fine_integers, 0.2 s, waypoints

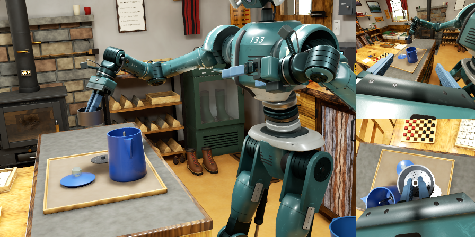R 581 -273 217, 54 10 -83, 19 -98 1, 15. L 349 291 360, 23 -95 -21, -93 -16 -32, 110. Base. Camera 956 1094 525, -45 -86 -25, -88 48 -7
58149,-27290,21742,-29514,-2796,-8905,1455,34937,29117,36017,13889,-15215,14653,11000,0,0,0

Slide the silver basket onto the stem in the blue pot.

55248,-22765,21721,-29252,-3528,-8740,35,34947,29131,36008,13895,-15213,14655,11000,8,2,2
